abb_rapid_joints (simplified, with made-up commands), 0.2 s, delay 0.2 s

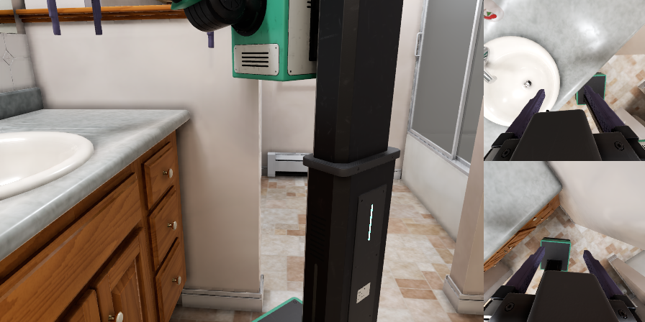R joints 123 33 -105 84 -65 95 -131, 436 -76 650, 5 -1 -100, 0 -100 1, 79. L joints -8 118 30 105 122 -99 30, 408 351 683, 3 -1 -100, 3 -100 1, 80. Torso joints 741. Camera -511 600 638, 75 -59 -30, -62 -78 -2
T_ROB_R: MoveAbsJ [123.5,32.6,-104.9,84.4,-65.4,95.0,-130.8], v10, fine, tool0;
T_ROB_R: g_MoveTo 78.5;
T_ROB_L: MoveAbsJ [-7.8,117.9,30.2,105.4,122.3,-98.7,29.7], v10, fine, tool0;
T_ROB_L: g_MoveTo 80.0;
Set_torso [740.7];

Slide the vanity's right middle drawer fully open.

T_ROB_R: MoveAbsJ [125.7,42.7,-105.5,114.8,-79.6,80.5,-113.5], v800, fine, tool0;
T_ROB_R: g_MoveTo 77.0;
T_ROB_L: MoveAbsJ [6.3,83.8,22.3,125.1,109.5,-105.4,48.9], v800, fine, tool0;
